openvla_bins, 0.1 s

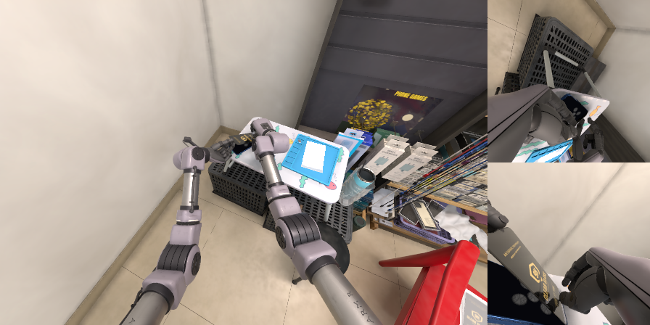R 53 -147 804, -16 10 98, -27 -96 6, 9, tips 15 35 124, 21 59 125, 5 59 126, -11 40 66, -27 38 60. L -56 -93 724, 78 -60 20, -11 -44 -89, 0, tips 15 -40 125, 21 -53 125, 5 -54 125, -12 -43 56, -28 -40 51. Base. Head -3 53. Camera 1150, 0 -60 -80

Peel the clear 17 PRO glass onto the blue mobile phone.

128 128 128 128 128 128 39 128 128 128 128 128 128 128 128 128 128 128 128 128 128 128 128 128 128 128 128 128 0 128 128 128 128 128 128 128 128 128 128 128 128 128 128 128 128 128 128 128 128
